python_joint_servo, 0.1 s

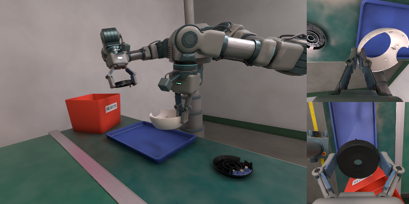R joints 83 15 -74 90 -92 83 -22, 484 79 209, -3 36 -93, 100 10 0, 91. L joints 44 63 -37 108 -99 99 48, 435 350 119, -5 -15 -99, 22 -97 14, 3. Torso joints 320. Camera 768 681 264, -56 -80 -19, -81 58 -6
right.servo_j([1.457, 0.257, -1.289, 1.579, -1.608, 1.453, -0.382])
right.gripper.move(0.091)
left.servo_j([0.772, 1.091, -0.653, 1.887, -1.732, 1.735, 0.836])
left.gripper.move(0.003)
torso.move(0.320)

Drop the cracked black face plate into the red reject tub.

right.servo_j([1.457, 0.369, -1.261, 1.628, -1.592, 1.462, -0.356])
right.gripper.move(0.085)
left.servo_j([0.785, 1.003, -0.696, 1.912, -1.788, 1.739, 0.922])
left.gripper.move(0.000)
